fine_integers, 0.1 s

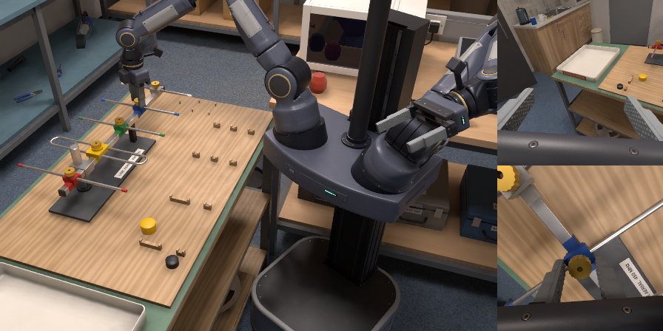R 305 -615 147, 0 0 -100, 13 99 0, 37. L 294 255 422, 84 -44 -31, -52 -81 -27, 110. Base. Camera 1077 577 972, -58 -53 -62, -68 73 1
30490,-61462,14676,-2027,-31341,33,3683,29426,25480,42164,22752,-9148,17728,11000,0,0,0

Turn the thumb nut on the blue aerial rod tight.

30492,-61437,14600,6020,-30829,24,3683,29432,25488,42167,22753,-9145,17731,11000,5,-2,2
